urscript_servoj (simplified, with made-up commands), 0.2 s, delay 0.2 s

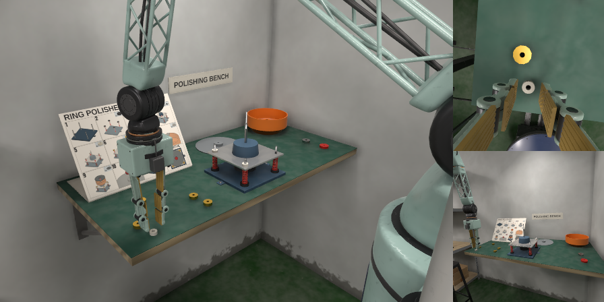R joints -16 50 116 -2 14 17, 692 182 50, 0 -1 -100, 0 -100 1, 37. Torso joints 227. Base. Camera -85 608 625, 68 -62 -39, -67 -74 1
servoj([-0.2715, 0.8807, 2.0173, -0.0307, 0.2444, 0.2970])
rq_move(202)
set_torso([0.227])
set_base([0.000, 0.000, 0.0000])

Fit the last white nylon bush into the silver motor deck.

servoj([-0.2684, 0.8901, 2.0172, -0.0037, 0.2333, 0.2684])
set_base([0.000, 0.000, 0.0001])
